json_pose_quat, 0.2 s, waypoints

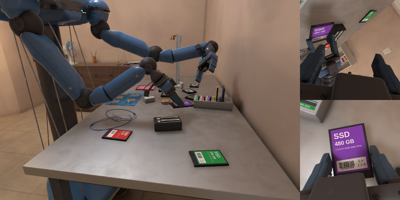R 616 78 69, 51 35 -79, 60 -80 3, 69. L 711 196 181, 1 -85 -53, 67 -38 63, 86. Base. Camera 843 -685 349, -42 85 -32, 90 43 -3
{"right": {"position": [0.616, 0.078, 0.069], "rotation": [0.091, -0.896, -0.302, -0.314], "gripper": 0.069}, "left": {"position": [0.711, 0.196, 0.181], "rotation": [0.456, 0.813, 0.319, -0.171], "gripper": 0.086}, "base": [0.000, 0.000, 0.000]}

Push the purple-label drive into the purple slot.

{"right": {"position": [0.669, 0.094, 0.083], "rotation": [0.111, -0.841, -0.388, -0.361], "gripper": 0.059}, "left": {"position": [0.710, 0.197, 0.182]}}
